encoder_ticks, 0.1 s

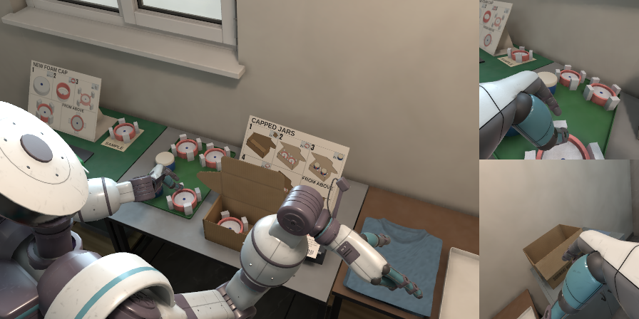R joints 48 -4 20 135 115 100 -107, 513 -535 530, 65 -49 -58, -61 -79 0, 83, tips 21 -14 152, 22 125 154, 8 54 93. L joints 20 47 -29 106 -5 -62 124, 681 389 72, 59 -25 -77, -41 -91 -3, 14, tips 21 -34 153, 23 -83 155, 9 -54 93. Torso joints 542. Base. Camera -129 -640 1376, 56 48 -68, 63 -77 -2
2592,2006,2273,3583,3355,3181,831,83,21,-14,152,22,125,154,8,54,93,2272,2586,1722,3256,1987,1342,3464,14,21,-34,153,23,-83,155,9,-54,93,542,0,0,2048

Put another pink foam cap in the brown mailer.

2592,2006,2273,3583,3355,3181,831,84,21,-14,152,22,130,153,8,54,93,2266,2575,1721,3239,1972,1356,3469,14,21,-33,153,22,-83,155,9,-54,92,542,0,0,2048
